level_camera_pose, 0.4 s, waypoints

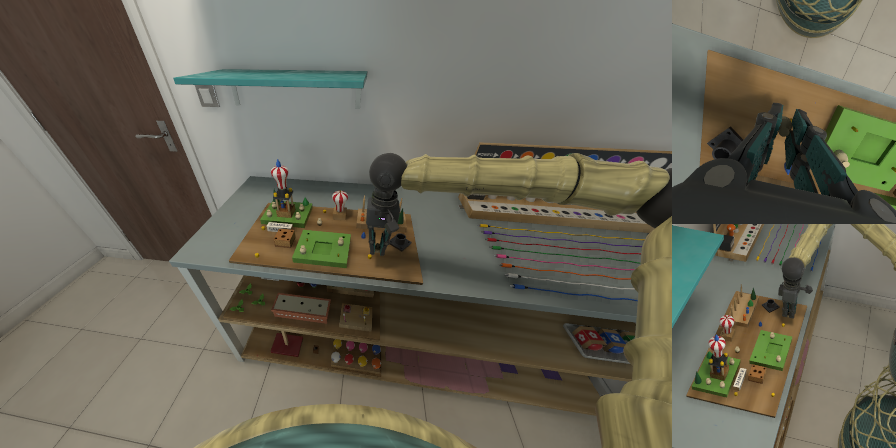R 122 467 489, 1 100 0, -99 1 14, 15. Camera 554, 0 62 78, 100 0 0
R531617372501600500401501514015

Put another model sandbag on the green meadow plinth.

R508616373500600500401500514000
